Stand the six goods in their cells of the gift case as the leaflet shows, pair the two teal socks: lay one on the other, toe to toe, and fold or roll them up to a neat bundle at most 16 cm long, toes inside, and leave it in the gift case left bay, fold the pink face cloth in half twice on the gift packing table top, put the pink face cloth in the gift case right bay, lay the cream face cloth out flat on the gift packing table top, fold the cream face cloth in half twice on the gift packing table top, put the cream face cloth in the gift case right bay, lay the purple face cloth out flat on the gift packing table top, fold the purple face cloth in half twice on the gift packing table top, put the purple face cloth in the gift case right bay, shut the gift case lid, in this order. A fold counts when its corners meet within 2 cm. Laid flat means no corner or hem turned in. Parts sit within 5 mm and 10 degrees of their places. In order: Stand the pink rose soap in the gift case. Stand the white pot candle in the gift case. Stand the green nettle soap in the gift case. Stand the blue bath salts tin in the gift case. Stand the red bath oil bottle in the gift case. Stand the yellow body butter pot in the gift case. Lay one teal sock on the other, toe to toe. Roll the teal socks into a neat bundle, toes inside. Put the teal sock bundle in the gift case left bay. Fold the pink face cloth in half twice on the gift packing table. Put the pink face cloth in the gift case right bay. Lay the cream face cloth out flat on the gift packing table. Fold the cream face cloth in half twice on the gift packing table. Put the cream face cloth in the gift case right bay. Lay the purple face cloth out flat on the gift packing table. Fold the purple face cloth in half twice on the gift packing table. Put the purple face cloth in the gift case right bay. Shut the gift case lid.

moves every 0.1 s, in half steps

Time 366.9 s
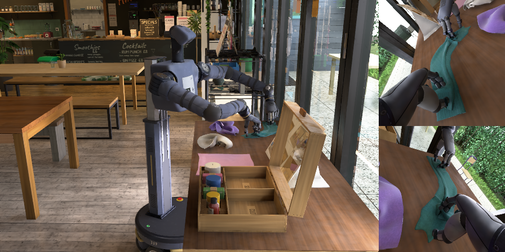C517 R587679789500600500585500553051t515513624i524579625m506580625r490540566l479539559e525623707 L625679849500600500490500599030t515472624i523427626m506425625r490459562l479461556e560605908

R500474500 L500474500i500501500m500501500r500500502l500500501
R500466500 L500466498l500500501
R500458498 L498458499t500512500i500495500m500497500r500500502l500500502
R500452500 L498452500t500515500i500492500m500494500r500500502
R498450500e509468494 L500450500l500500502
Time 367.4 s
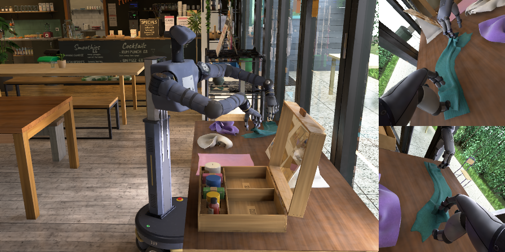C517 R587668789500600500585500553052t515513624i524580625m506580625r490540566l479539559e526619706 L625668849500600500490500599046t515483625i523422626m506421625r490460565l479461559e558601909

R498452500 L500452500r500500501
R500458500 L500458500
R500466500 L500466500
R500476500 L500476500
R500484500 L500484500
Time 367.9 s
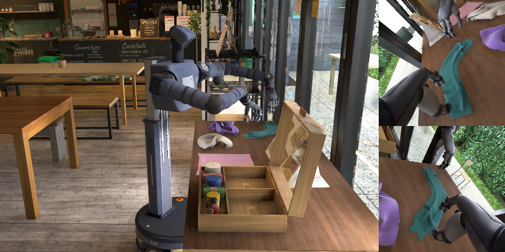C517 R587659789500600500585500553052t515513624i524580625m506580625r490540566l479539559e528613705 L625659849500600500490500599052t515487624i523420626m506420625r490460566l479461560e557599910

hold
L500498500
hold
hold
R500502500t500504500i500496500m500496500 L498502492t500494500i500504500m500504500
R500504500500502500500t500505500i500495500m500495500 L496504483t500487500i500512500m500512500
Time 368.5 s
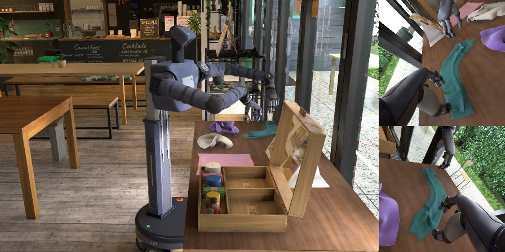C517 R587658789500600500585500553048t515515624i524578625m506578625r490540566l479539559e528612705 L625658848500600500490500599048t515484624i523422626m506421625r490460566l479461560e557599910

R500508500500506500500i500495500m500495500 L495506472t500487500i500512500m500512500
R500512500500508500500t500504500i500495500m500495500 L493508463500502500500t500488500i500513500m500512500
R500514500500508500500t500504500i500495500m500495500 L492510452t500491500i500506500m500505500
R500516500500510500500t500504500i500495500m500495500 L491512449t500497500i500506500m500505500e514512488
R500516500500510500500t500504500i500495500m500495500 L490512445500502500500t500497500m500505500
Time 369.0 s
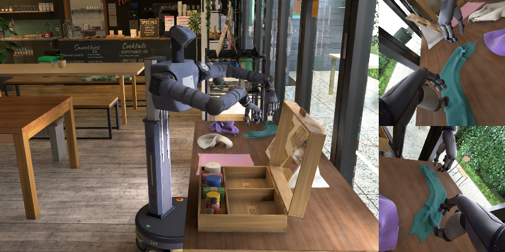C517 R588662789500600500589500546034t515521624i524571625m506570625r490540566l479539559e528614706 L623661837500600500491500600018t515470625i523437626m506435625r490460566l479461560e561602907

R498516500500510500500t500504500i500495500m500495500 L490510445t500496499i500505499m500504499l500500499
R500516500500510500500t500504500i500495500m500495500 L490512445500502498500t500498500i500501500m500502500l501500500
R500518502500510500500t500504500i500495500m500495500 L490512445500502498500
R500518502500510500500t500504500i500495500m500495500 L491512447500502500500
R499518502500510500500t499504500i500495500m500495500 L490512445498502500500
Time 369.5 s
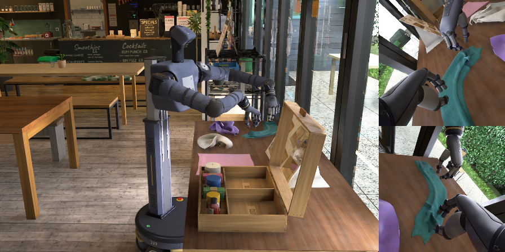C517 R588666790500600500593500538021t516527624i524563625m506563625r490540566l479539559e528618708 L620664821500600500493500600014t515468624i523439626m506438625r490460566l479461560e566608902

R498522500500508500500t499504500i500495500m500495500 L490512445498502500500
R500526500500506498500t500505500i500495500m500495500 L488514445500502500500
R500528500t500505500i500495500m500495500 L491514447
R500528500t500505500i500494500m500495500 L491518449500502500500
R500528500t500505500i500494500m500495500e499508502 L493530463
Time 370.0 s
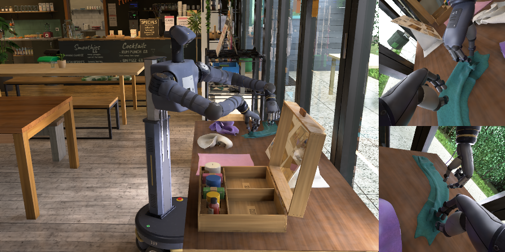C517 R588674790500600500594500534007t515534624i524555626m506555626r490540566l479539559e527622710 L618669807500600500495500600014t515468625i523439626m506438625r490460566l479461560e571615894

R500526500t500505500i500494500m500495500 L495544481e507514486
R500522500t500505500i500494500m500494500 L499546494
R500520500t500505500i500494499m500494500 L502536500
R500514498t500505500 L500526500
R498508499t500505500 L498518500
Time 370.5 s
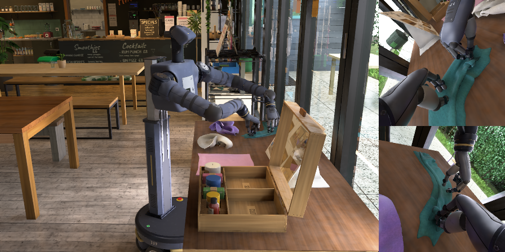C517 R588679790500600500594500534000t515539625i525548625m506548626r490540566l479539559e526624710 L618679806500600500495500600014t515468625i523439626m506438625r490460566l479461560e572618892

Rt500507499m500498499
Rt500507499
Rt500507499i499498499
Rt501511496i497494498m499494497r500500499l500500499
Rt502519492i496490496m498490494r500500497l500500497
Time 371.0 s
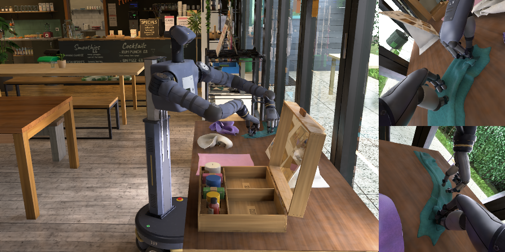C517 R588679790500600500594500534000t515542625i524548625m506549626r490540565l479539559e526624710 L617679806500600500495500600014t515468624i523439626m506438625r490460566l479461560e572619892

Rt502525488i495488494m498487492l501500497
Rr500500497 Li501500499m501500500
Rm501489494r500500497l501501498
Rt503520491i497487494l500500498
Rr500500497l500500498 Li500499500
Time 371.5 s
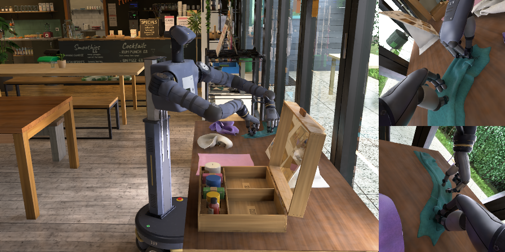C517 R587679790500600500594500534000t515546623i525548625m505546625r490540561l479539555e526624710 L617679806500600500495500600014t515468624i524439625m507439625r490460566l479461560e572619892

Rr500500497l500500498
Ri494490496l500501498
Rr500501498l500501498 Lm499500500
Rr500501498l500501498 Li500500501
Ri495489495
Rr500501499l500501499
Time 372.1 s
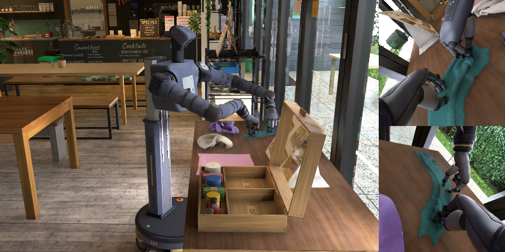C517 R587679790500600500594500534000t515546623i524547625m505546625r490541557l478541551e526624710 L617679806500600500495500600014t515468624i524439626m506439625r490460566l479461560e572619892

hold
R498500500r499501499
R496500499r499501499 Lm500501500
R493500496r499501499
R488500495r500501499
R486500495
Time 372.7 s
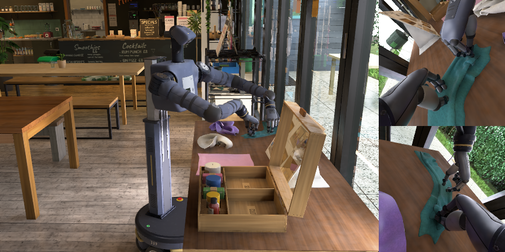C517 R586679789500600500594500534000t515546623i525547625m505546625r490542556l478541551e525625709 L617679806500600500495500600014t515468624i524439626m506439625r490460566l479461560e572619892

R486500495
R488500495r500501500
R488502495 Lt500501500m501500500
R486500495 Li499499500
R486500495 Lm501499500
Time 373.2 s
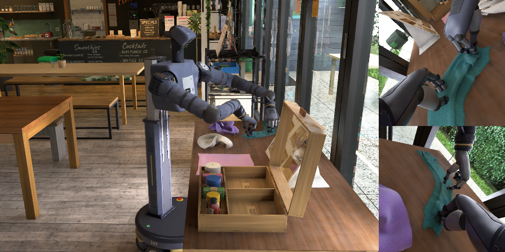C517 R582679788500600500594500534000t515546623i525547625m505546625r490543556l478541551e524625707 L617679806500600500495500600014t515468624i524439626m507439625r490460566l479461560e572619892

R486500495 Lm500499500
R486500495
R486500495 Li501499500
R489500497 Lt500500499
R491500496
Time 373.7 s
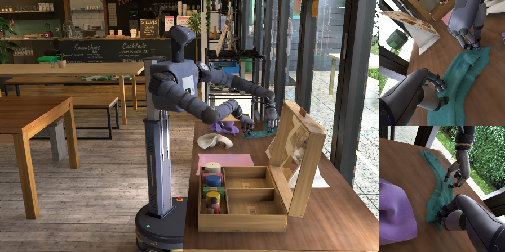C517 R579679787501600500594500534000t515546623i525547625m505546625r490543556l478541551e522626704 L617679806500600500495500600014t515468624i524438625m507439625r490460566l479461560e572619892

R493500498 Lm499500500
R493500498
Rt500496501i499502500m501505500r500500501 Lt501496499i500502499m500502499r500500499l500500499
Rt499496501i500504501m501505501r500498504l501499503 Lt501491498i499505498m500505498r500500497l500500497
Rm500505501r500498506l501498505 Lt501487497i499507498m500506498
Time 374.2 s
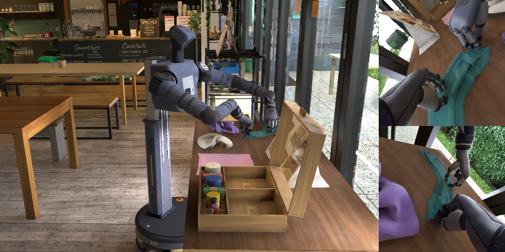C517 R578679786500600500594500534000t515546624i525550625m505548625r490543556l478541551e522626704 L617679806500600500495500600012t515466623i524439625m506439625r490460565l479461559e572619892

Rt499500499i500499500m499501500r500498506l501498505 Lr500500497
Rr500499503 Lt500495498r500500497l501500498
Rl500500501 Lt500500501i500501500l501499498
Ri499498499r500500499 Lt500502501i500500501m500500501r500500497l501499498
Rl500501499 Lt500505502i500499501m500499501r500500497l500500498
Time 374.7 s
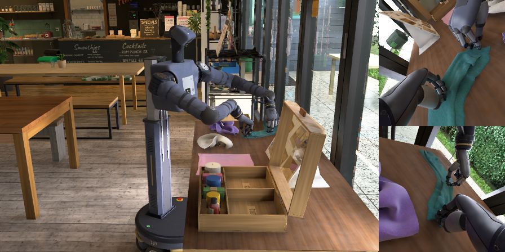C517 R578679786500600500594500534000t515545623i525551626m505549625r490541562l479539556e522626704 L617679806500600500495500600000t516458622i523444624m506444623r490460561l479460555e572619892

R500494502t499496500i500503500m500504501 Lr499499498l499499498
R502486501t499485501i501511501m500515502r500500502l500500501 Lr499499500l499500500
R507474502500498500500t499475501i501521501m500521502r500499503 Lt499502501m500499501r500499502l500500501
R509464504500496500500t500476501m500522501r500499504 Lt499502501r500500503l501501503
R512460505500494500500i500515499r500500502l500500502e515468501 Li501499501r500500503
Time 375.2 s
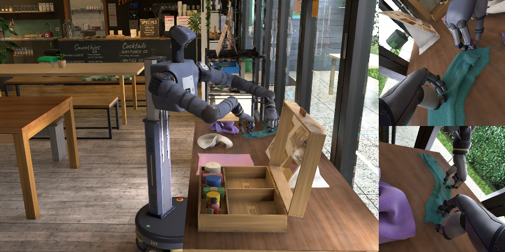C517 R579674787500600500593500536029t514525624i526568627m505568627r490540564l478539557e523623704 L617679806500600500495500600005t515463624i523443625m506443625r490459561l479460555e572619892

R511462503500494500500t500494500i498507499m501507499r500500502 Ll500500502
R509468502i498503499 Lr500500502l500500502
R505478503500498500500l501500501
R502488501t500501501m501499500
Lr500500501
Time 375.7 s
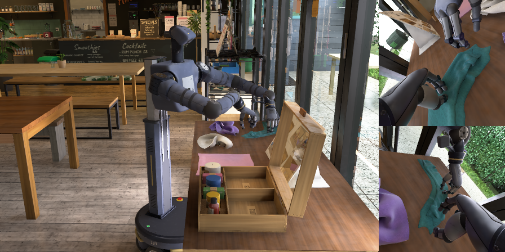C517 R581667788500600500592500539042t515518624i524575626m506575626r490540566l479539559e525618704 L617679806500600500495500600006t515464624i524443625m506443625r490459564l478460558e572619892

R500500500
hold
Rt500503500i500498500m500498500 Ll500500501
R500500500500496500500t501504499m500498499r500500499
R500500502500492500500t500502500m500498500
R502502501500486500500t500505499i500497499m500497499
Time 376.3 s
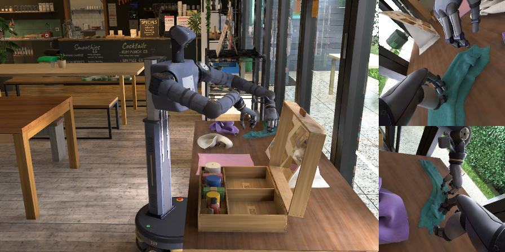C517 R581667788500600500591500540036t515522624i524573626m506573625r490540566l479539559e525618704 L617679806500600500495500600006t515464624i524443625m506443625r490459564l478461559e572619892

R503502503500480500500t500499500i500499500m500499500
R503502503500474500500t500504499i500497499m500498499 Lr500501501
R503502503500468500500t500499500i500500501m500500501
R503504505500466500500t500503500i500499500m500499500
R501504506500466500500t501507499i499497500m500496499r500501498l500500498
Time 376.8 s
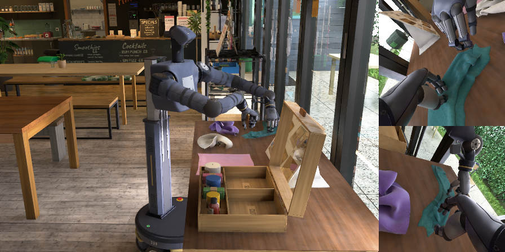C517 R582668789500600499578500563032t515524624i524571626m506571625r490540566l479539559e525616703 L617679806500600500495500600006t515464624i524443625m506443625r490460565l478461559e572619892

R501504506502466500500t500499501i500499500m500499500r500501500l500500501
R503502505502466500500m500501500r500500501
R503502505500466500500t499495501
R503504505500466500500e506492507
R503504505500466500500
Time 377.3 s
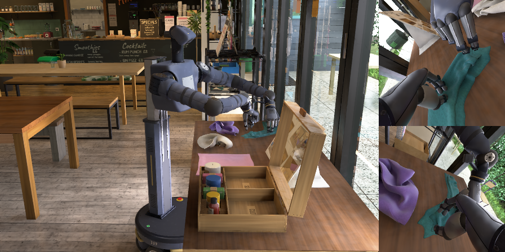C517 R583669791500600500554500584032t515524625i524570626m506570625r490540566l479539560e526614704 L617679806500600500495500600006t515464624i524443625m506443625r490460565l478460559e572619892

R503504505500466500500
R501504506500466500500
R501504506500466500500
R503504505500466500500
R503504505500466500500
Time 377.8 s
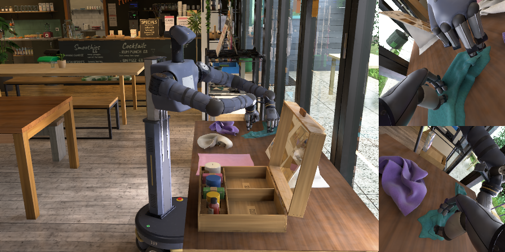C517 R583670792500600500524500597032t515523625i524570626m506571625r490540566l479539560e528617709 L617679806500600500495500600006t515464624i524443625m506443625r490460565l478461559e572618892

R503504505500468500500
R503504505500468500500
R501504506500466500500
R501504506500466500500
R503504505500466500500
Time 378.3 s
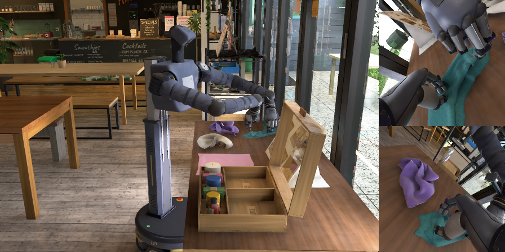C517 R584671794500600500493500600032t515523625i524570626m506571625r490540566l479539560e531619717 L617679806500600500495500600006t515464624i524443625m506443625r490460565l478461559e572618892

R503504505500466500500
R501518504500474500500e510498533
R500536502500484498500
R502538500
R500530500
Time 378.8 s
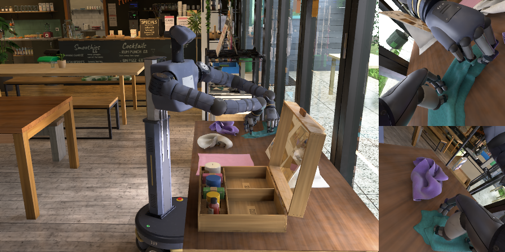C517 R585677795500600500473500596032t515523625i524570626m506571625r490540566l479539560e533620725 L617679806500600500495500600006t515464624i524443625m506443625r490460565l478460559e572618892

R500516500
hold
hold
Rt500503500i500498500m500499500
Rt500506500i500494500m500496500
Rt500506500
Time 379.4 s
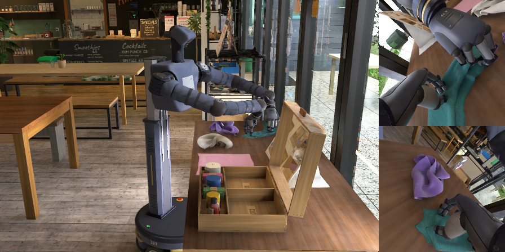C517 R585679795500600500473500596028t515525625i524568626m506569625r490540566l479539560e533621726 L617679806500600500495500600006t515464624i524443625m506443625r490460565l478460559e572618892

Rt500506500i500494500m500496501
Rt500505500i500494500m500496501
Rt500505500i500494500m500495500
Rt500505500i500494500m500494500
Rt500505500i500494500m500494500
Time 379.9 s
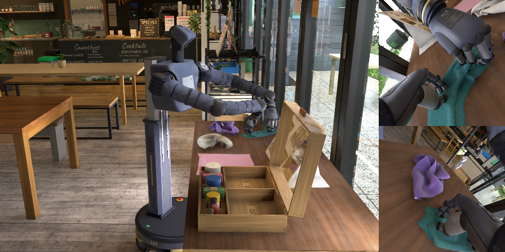C517 R585679795500600500473500596012t515533625i524559626m506562626r490540566l479539560e533621725 L617679806500600500495500600006t515464624i524443625m506443625r490460565l478461559e572618892

Rt500506500i500494500m500494500
Rt500506500i500494500m500494500
Rt500506499i500493499m500494499
Rt500507500i499493499m500494500
Rt500507499m500494499
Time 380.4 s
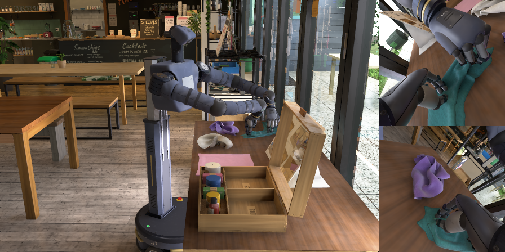C517 R585679795500600500473500596000t515539625i525551626m506555626r490540566l479539560e533621725 L617679806500600500495500600006t515464624i524443625m506443625r490460565l478460559e572618892

Rm500493499
Rt501505498i499497499m500496498
Rt501510496i499495498m499495497r500500499l500500499
Rt501515495i498494498m499493496r500500497l500500497
Rt502517495i498493498m499492496
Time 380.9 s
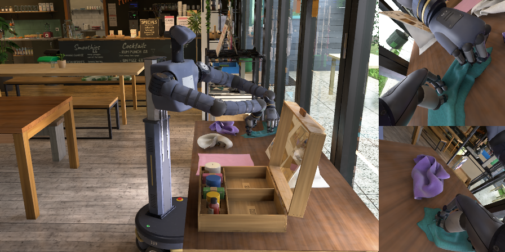C517 R585679795500600500473500596000t514538626i524548625m506553626r490540565l479539558e533621725 L617679806500600500495500600006t515464624i524443625m506443625r490460565l478461559e572618892

Rr500500497l501500497
Rr500500497l501501498
Rr500500497l501501498
Rr500500497l500500498
Rr500500497l500500498
Rt502516494l500500498
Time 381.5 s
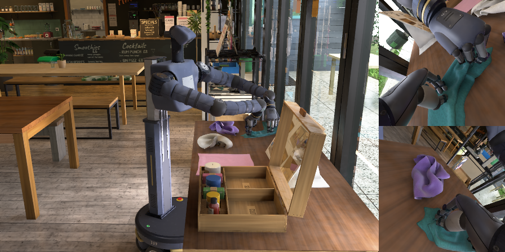C517 R585679795500600500473500596000t515539626i525550626m507553627r491540559l479540554e533621725 L617679806500600500495500600006t515464624i524443625m506443625r490460565l478461559e572618892

Rt502522491i496490496m499489494r500501498l500501498
R498498499t503525490i495489495m499488493r499501498l500501498
R496492499
R493488498i496489495r499501498l500501498
R491486496i497488495
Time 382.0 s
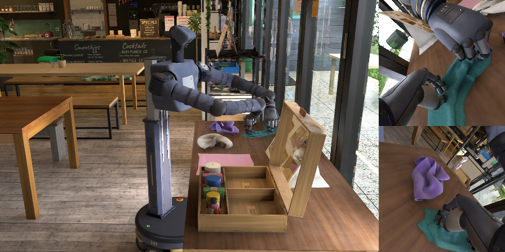C517 R584677794500600500473500596000t515540625i524550625m508553626r490541557l478542551e532621724 L617679806500600500495500600006t515464624i524443625m506443625r490460565l478460559e572618892

R489486497r500502499
R485490498m497488494
R483498498
R481502497
R481504497
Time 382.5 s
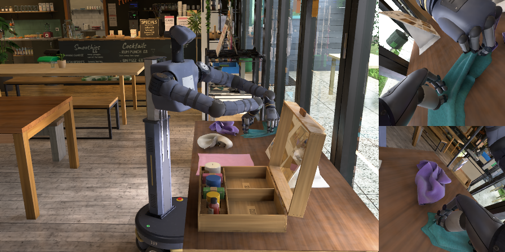C517 R579676794500600500473500596000t514540625i525549625m505553626r490543556l478542551e531621720 L617679806500600500495500600006t515464624i524443625m506443625r490460565l478461559e572618892

R483504496
R485502498
R489502499
R494502500
R496500499
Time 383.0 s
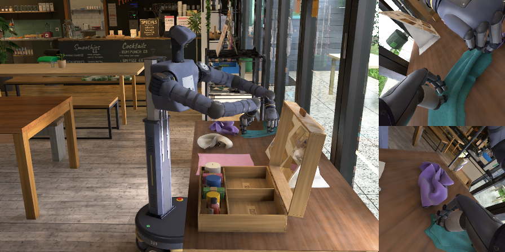C517 R576677793500600500473500596000t514540625i525549625m505553626r490543556l478542551e530622717 L617679806500600500495500600006t515464624i524443625m506443625r490460565l478461559e572618892

hold
hold
hold
R497504503
R495508505
R493508506
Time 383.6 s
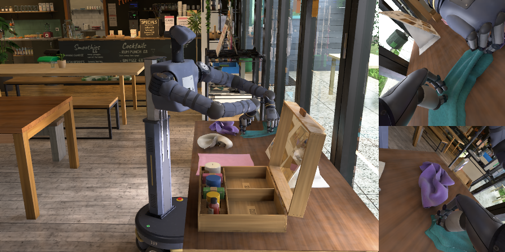C517 R576678794500600500473500596000t514540625i525549625m505553626r490543556l478542551e530623717 L617679806500600500495500600006t515464624i524443626m506443625r490460565l478461559e572618892

R495506503
R496504501
hold
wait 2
Rt502515494i497496498m501495496r500500502l500499501
Rt501499498i499508500m501505498r500499504l501499503
